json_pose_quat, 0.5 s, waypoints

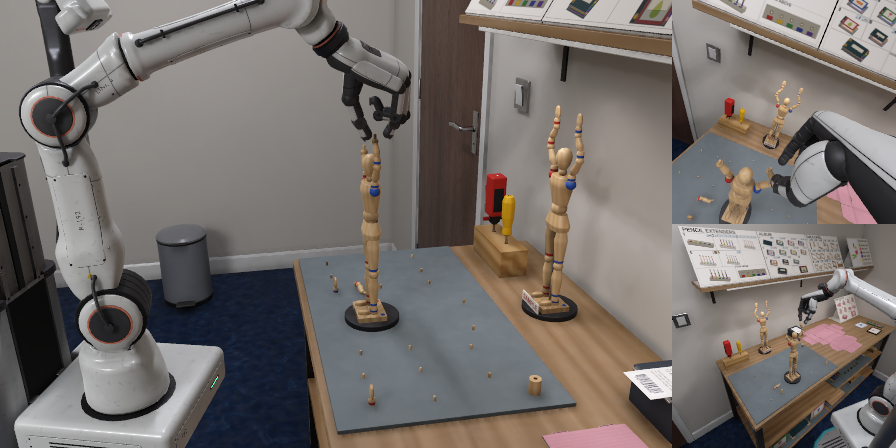R 507 240 442, -3 27 -96, 97 24 4, 7, tips 21 46 176, 22 87 178, 9 61 105, -14 57 94, -30 55 85. Camera 626 -925 697, -16 92 -35, 99 16 -3
{"arm": {"position": [0.507, 0.240, 0.442], "rotation": [0.096, -0.607, -0.782, -0.101], "gripper": 0.007, "thumb": [0.021, 0.046, 0.176], "index": [0.022, 0.087, 0.178], "middle": [0.009, 0.061, 0.105], "ring": [-0.014, 0.057, 0.094], "little": [-0.030, 0.055, 0.085]}}

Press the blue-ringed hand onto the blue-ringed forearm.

{"arm": {"position": [0.462, 0.251, 0.455], "rotation": [0.074, -0.609, -0.785, -0.086], "middle": [0.009, 0.061, 0.106], "ring": [-0.014, 0.058, 0.093], "little": [-0.029, 0.055, 0.085]}}
